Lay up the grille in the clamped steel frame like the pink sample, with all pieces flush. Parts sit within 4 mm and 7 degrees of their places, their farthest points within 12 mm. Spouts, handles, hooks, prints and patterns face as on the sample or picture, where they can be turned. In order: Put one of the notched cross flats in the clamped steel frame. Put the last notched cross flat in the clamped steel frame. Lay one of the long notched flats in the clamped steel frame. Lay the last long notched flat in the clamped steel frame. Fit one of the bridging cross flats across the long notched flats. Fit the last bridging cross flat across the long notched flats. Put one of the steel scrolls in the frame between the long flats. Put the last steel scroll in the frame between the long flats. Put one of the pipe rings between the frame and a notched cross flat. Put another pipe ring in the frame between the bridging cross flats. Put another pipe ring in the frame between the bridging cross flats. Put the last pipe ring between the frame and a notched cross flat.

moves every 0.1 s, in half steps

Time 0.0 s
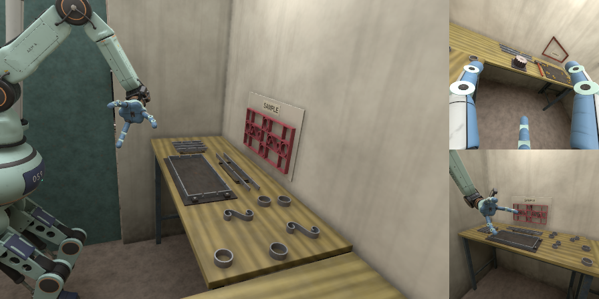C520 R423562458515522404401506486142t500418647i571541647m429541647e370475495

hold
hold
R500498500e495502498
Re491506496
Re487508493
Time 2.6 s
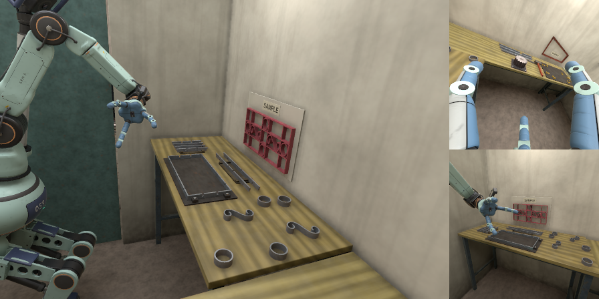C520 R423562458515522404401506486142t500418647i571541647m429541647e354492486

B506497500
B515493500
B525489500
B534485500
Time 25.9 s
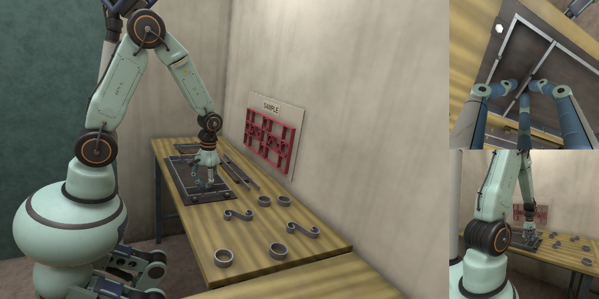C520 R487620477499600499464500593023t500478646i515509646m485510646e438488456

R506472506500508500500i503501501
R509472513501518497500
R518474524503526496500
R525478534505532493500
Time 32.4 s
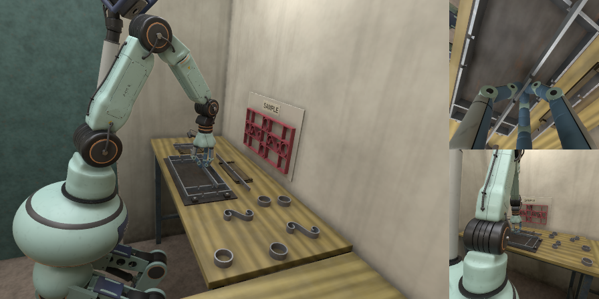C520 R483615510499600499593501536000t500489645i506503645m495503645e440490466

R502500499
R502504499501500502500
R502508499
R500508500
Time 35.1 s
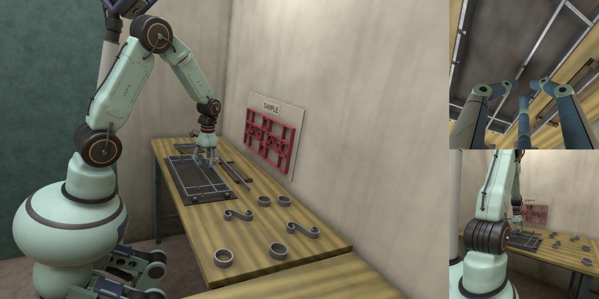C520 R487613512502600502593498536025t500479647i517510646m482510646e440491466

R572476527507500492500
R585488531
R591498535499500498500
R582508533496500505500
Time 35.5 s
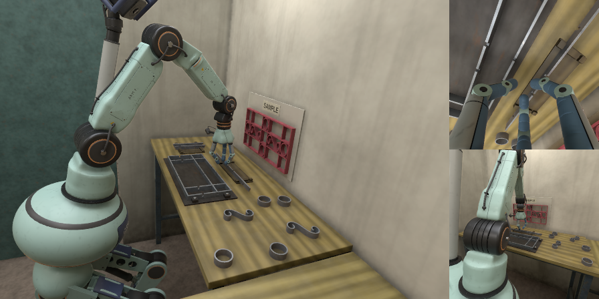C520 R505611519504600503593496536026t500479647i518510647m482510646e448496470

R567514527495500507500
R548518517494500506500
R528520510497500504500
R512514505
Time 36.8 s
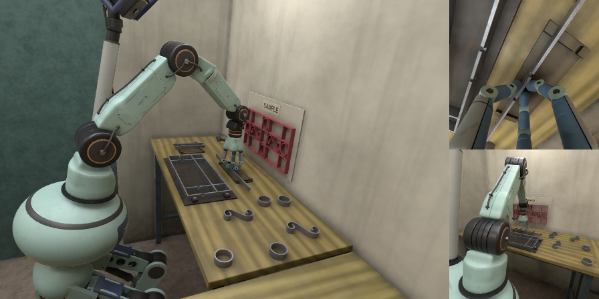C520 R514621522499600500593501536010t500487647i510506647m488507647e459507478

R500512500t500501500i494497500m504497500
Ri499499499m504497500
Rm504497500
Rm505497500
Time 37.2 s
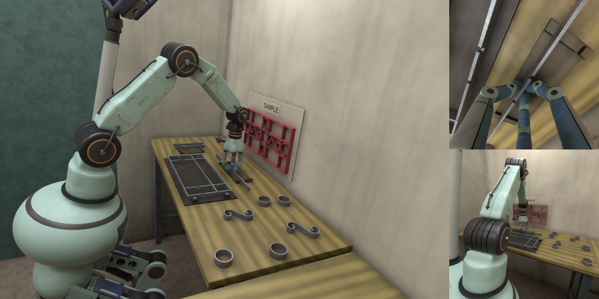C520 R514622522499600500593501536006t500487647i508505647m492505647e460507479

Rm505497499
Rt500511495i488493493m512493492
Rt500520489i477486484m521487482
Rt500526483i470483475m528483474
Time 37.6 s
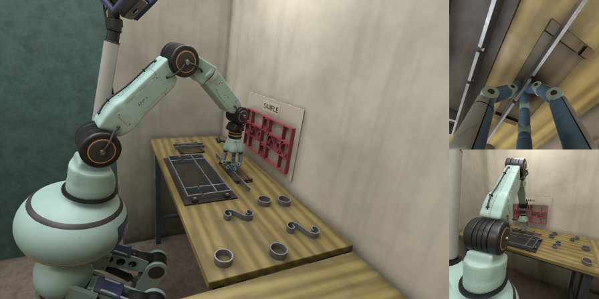C520 R514622522499600500593501536000t500489647i506504645m495504646e460507479

hold
Rt500525484
R500496500
R500490500
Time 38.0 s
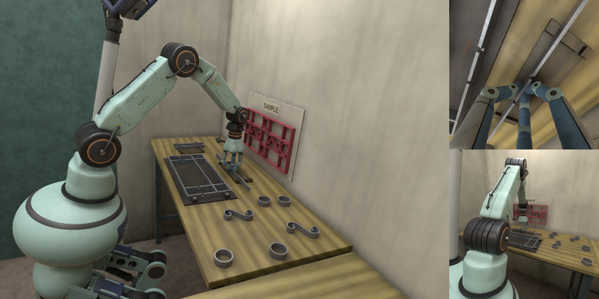C520 R514622522499600500593501536000t500489646i505504645m495504646e460507479

R500478500
R497468499
R485460494
R469454489
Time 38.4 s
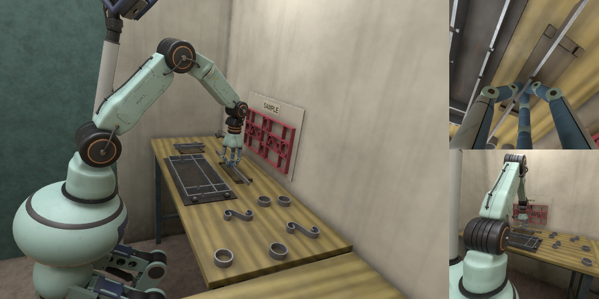C520 R512615522499600500593501536000t500490646i505504645m495504646e457504477

R443456479
R420468470
R406480464
R405488463
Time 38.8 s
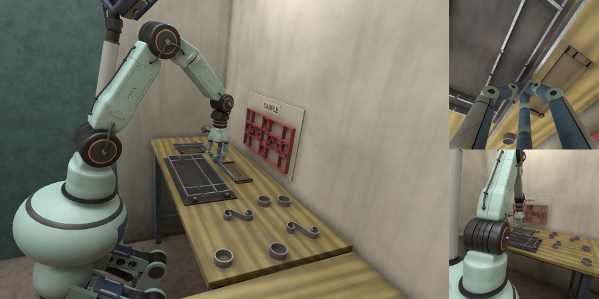C520 R495610515500600500593500536000t500490646i505504645m495504646e446494469

R403496464
R402504462
R411512466
R427516471
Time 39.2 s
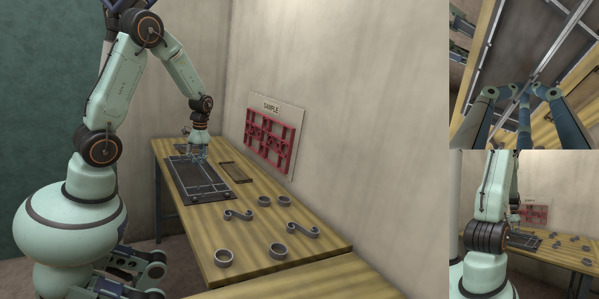C520 R475611507500600500593500536000t500490646i505504645m495504646e435487462

R451520481
R472520490
R489512497
hold
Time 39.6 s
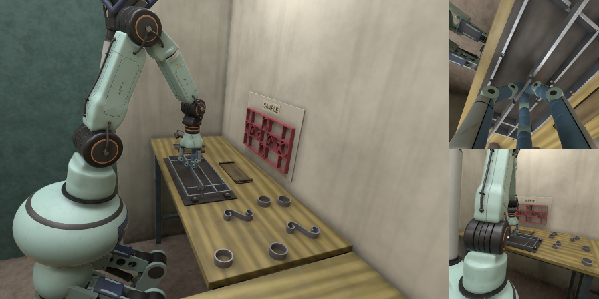C520 R470615505499600500593501536000t500490646i505504645m495504646e433487461

R500498500
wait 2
R500500500
R502504499501500502500
R502506499
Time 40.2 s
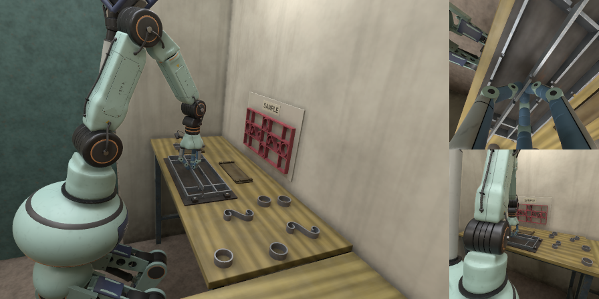C520 R470616505498600500593501536000t500490646i505504645m495504646e433487461

R500508500
R497508499
R500506500
R500506500
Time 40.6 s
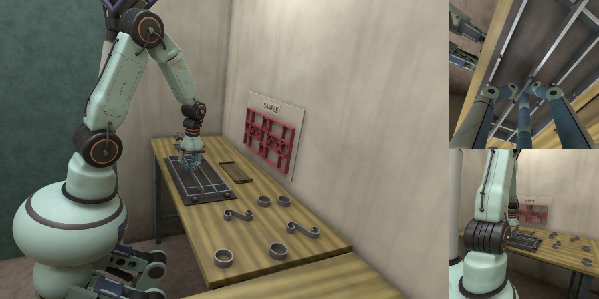C520 R470617505498600500593501536000t500490646i505504645m495504646e435487462

R500508500
R500510500
R500512500
R500514500
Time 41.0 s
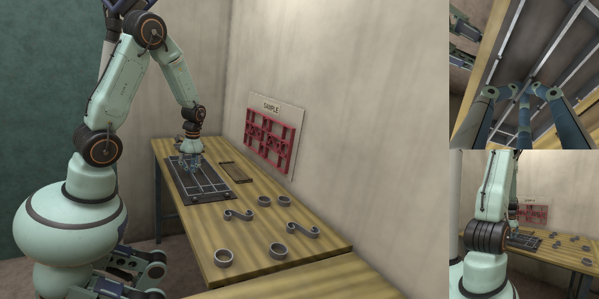C520 R470620505498600500593501536000t500490646i505504645m495504646e436488463

R500512500
R500510500
R500508500
hold
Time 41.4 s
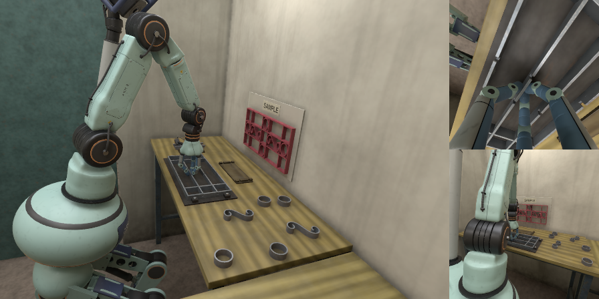C520 R470622505498600500593501536000t500489646i505504645m495504646e438489465

hold
Rt500519489i478487483m521487482
Rt500507497i492495495m508495495
R500498500t500499500i501500500m499500500
Rt500497500i503502500m498501500
R500494500t500495500i504502500m496502500
R500490500t500490499i509505500m489505500
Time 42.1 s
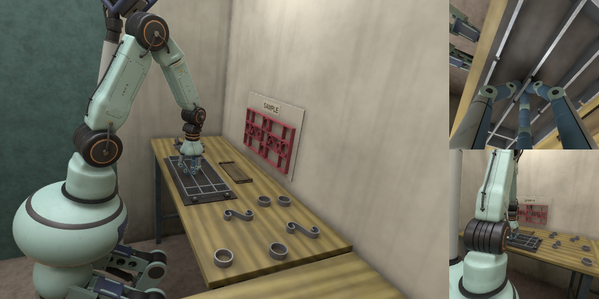C520 R470622505498600500593502536006t500486647i508506645m493506646e437489464

R500480500i509504501m488506500
R499474503502498499500t500496500i508504501m491504500
R498470513503492496500
R496470530503484496500
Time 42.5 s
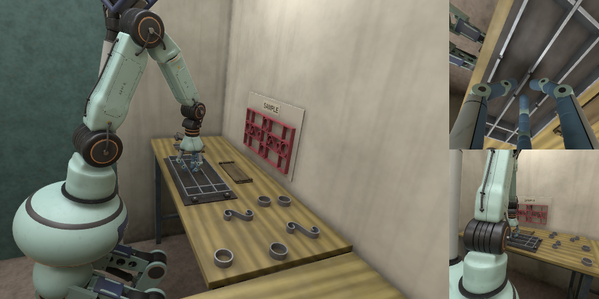C520 R470617506500600501592500539025t500479646i517510646m482510646e434487462

R491472550505474493500
R490480565509470488500
R490484569513468486500
R489488567513468486500
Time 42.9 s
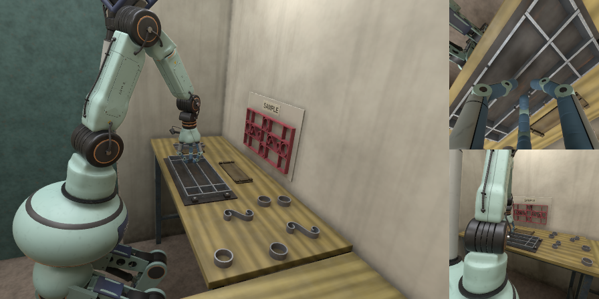C520 R468612519506600508582490557026t500479647i518511646m482511646e432487462

R490492567515468485500
R490494565517468484500
R490496562516470483500
R489496560516470483500
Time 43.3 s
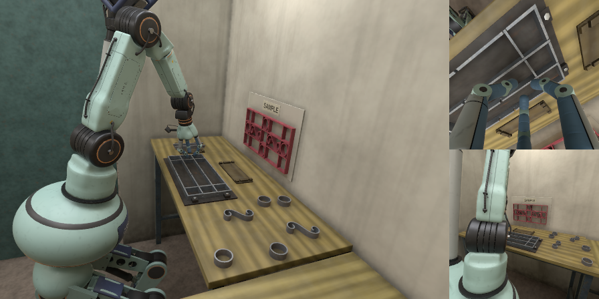C520 R466610533515597520564475572026t500479647i518511646m482511646e431487465

R489496560516470483500
R490498562513468482500
R490500565509468484500
R490498569506468485500
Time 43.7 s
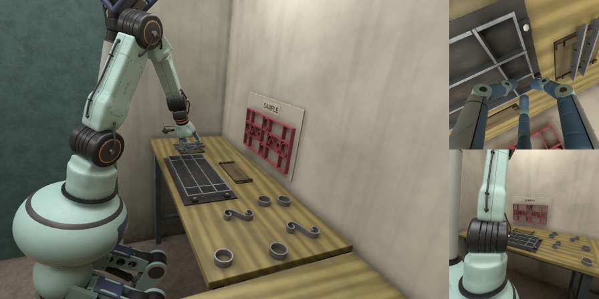C520 R464610548521592533542461582026t500479647i518511646m482511646e432488470

R491498571499466489500
R493500572490466494500
R493500567482468501500
R492500566479470502500
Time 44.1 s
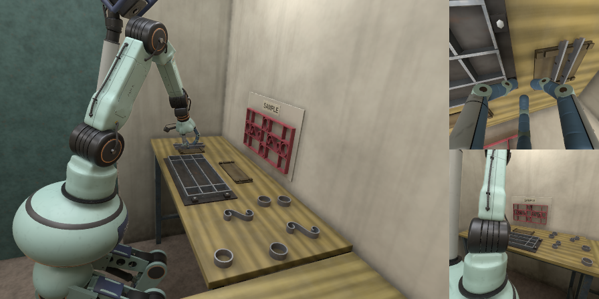C520 R462610563516593532518466592026t500479647i518511646m482511646e434492480

R493502563477470503500
R491502564476470506500
R491504564476470506500
R492504566478470505500
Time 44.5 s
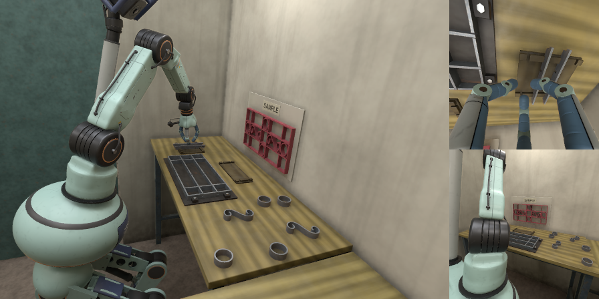C520 R459610576507598517497483599026t500479647i518511646m482511646e436501495

R491506568480470504500
R492508573482468505500
R492512570486470503500
R493514563488474504500
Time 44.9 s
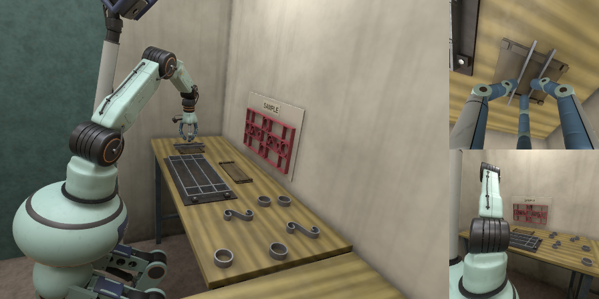C520 R457612591501600503475497597026t500479647i518511646m482511646e436515511

R493516547492480502500
R496518530496486502500
R499510514498492501500
hold
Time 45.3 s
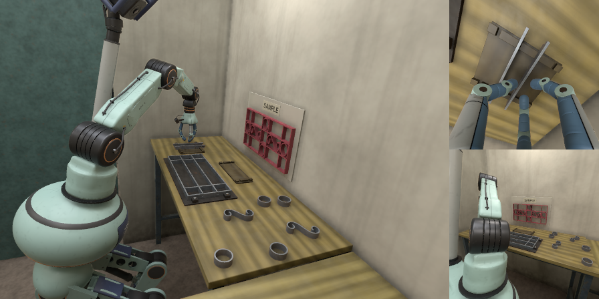C520 R456615598499600499464501593026t500479647i518511646m482511646e436524519

hold
hold
R502514499t500505500i496497500m503498500
R502526499
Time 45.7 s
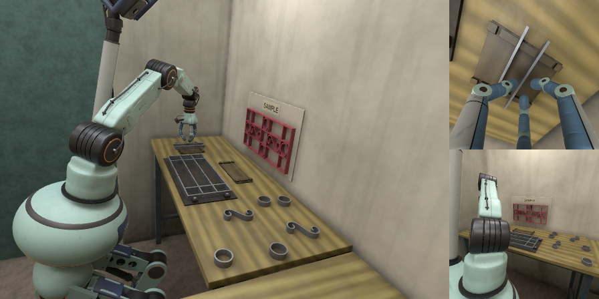C520 R456616598500600499464501593025t500480647i517510646m482510646e436525519

R500530500t500505500m503498500
R500524500502500499500t500505500i496498500m504498500
R500518500t500505500i496498500
R500510500t500505500i496498500m504498500
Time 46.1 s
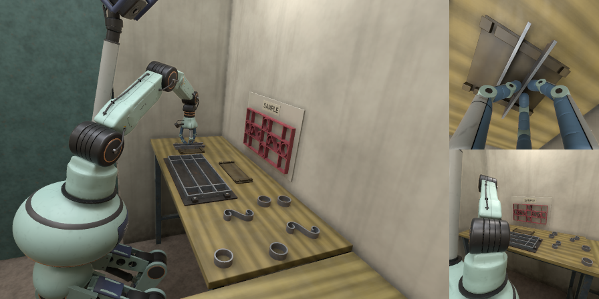C520 R456622598500600499464501593013t500487647i513507647m486508646e437526520

R500506500t500505500i496497500m504498500
Rt500500499i496497500
Rt500499500i500499500m504498501
Rm504497500
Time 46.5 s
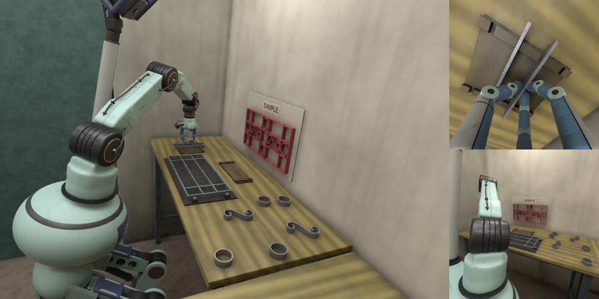C520 R456622598500600499464501593008t500488647i510506647m489507647e437526520

Rm505497500
Rm506496499
Rt500506497i494496496m506496496
Rt500515492i482490489m517490488
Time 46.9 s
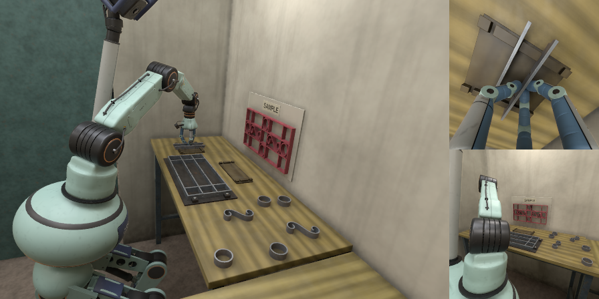C520 R456622598500600499464501593005t500487647i510505646m494505647e437527520

Rt500524486i473485479m525484478
R500496500t500525484i472484477m526483476
R500490500
R500480500m527483476
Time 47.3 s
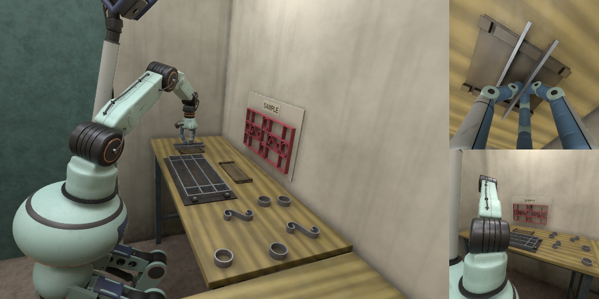C520 R456622598500600499464501593000t500490646i506504644m495504645e437526520

R501470497
R502462483
R507460462
R512466434
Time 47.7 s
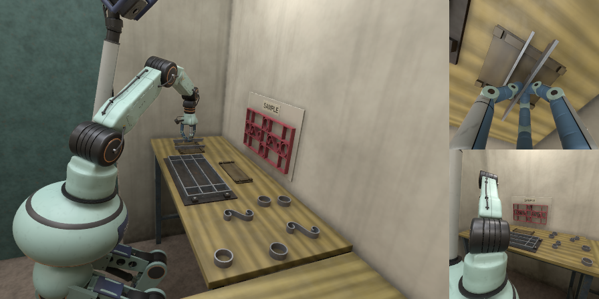C520 R457615594500600500464500593000t500490646i506504644m496504645e437520515

R516474412
R519480401
R521486396
R521490396
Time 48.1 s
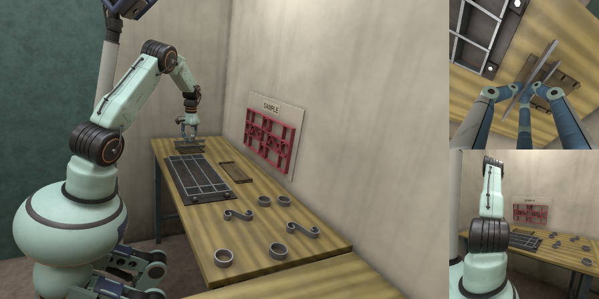C520 R461610573500600500464500593000t500490646i506504644m496504645e438506500

R519494396
R519496396
R519498396
R519500396
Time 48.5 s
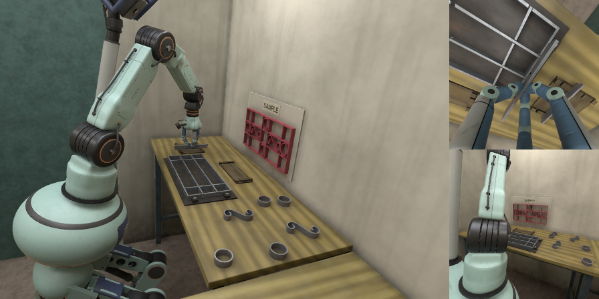C520 R465609551500600500464500593000t500490646i506504644m496504645e439496485

R520504394
R521506396
R521508400
R518512406
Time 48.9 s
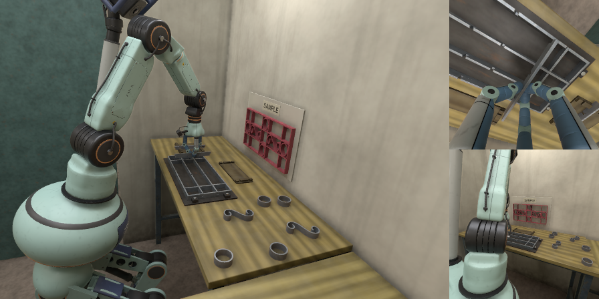C520 R470611529500600500464500593000t500490646i506504644m496504645e437491471

R514516420
R511520444
R508518468
R503512485
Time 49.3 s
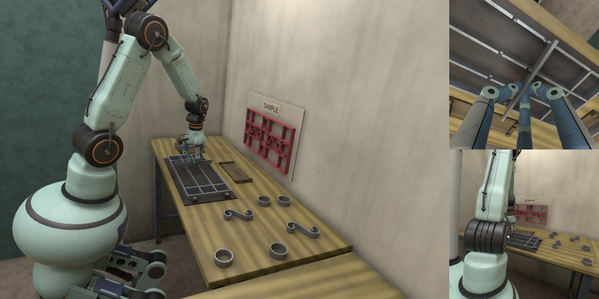C520 R472615516500600500464500593000t500490646i506504644m496504645e437489466

R500502496498500501500
hold
hold
hold
hold
